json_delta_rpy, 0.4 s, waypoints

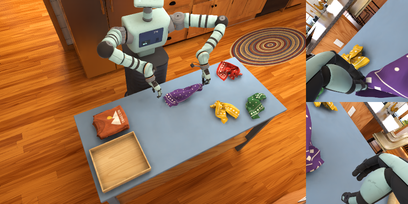R 447 -116 982, 0 0 -100, 96 27 0, 36, tips 13 15 104, 18 63 105, 4 64 105. L 493 245 973, 0 1 -100, -99 -10 0, 0, tips 13 -32 106, 18 -43 106, 5 -43 106. Base. Camera 1184 -519 2098, -50 26 -82, 42 91 3

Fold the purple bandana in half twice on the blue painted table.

{"right": {"position": {"x": 3.9, "y": 8.0, "z": -2.5}, "rotation": {"roll": 0.1, "pitch": -0.1, "yaw": 0.4}, "grip": 0.56, "thumb": {"thumb_x": 0.0, "thumb_y": -5.0, "thumb_z": 0.0}, "index": {"index_x": 0.0, "index_y": 5.0, "index_z": 0.0}, "middle": {"middle_x": 0.0, "middle_y": 3.5, "middle_z": 0.0}}, "left": {"position": {"x": 0.0, "y": -0.1, "z": 0.1}, "thumb": {"thumb_x": 1.9, "thumb_y": -25.5, "thumb_z": -10.9}, "index": {"index_x": -1.8, "index_y": 15.4, "index_z": -6.9}, "middle": {"middle_x": -0.6, "middle_y": 9.3, "middle_z": -5.1}}, "base": {"forward": 0.0, "left": -0.1, "turn_left": 0.0}}
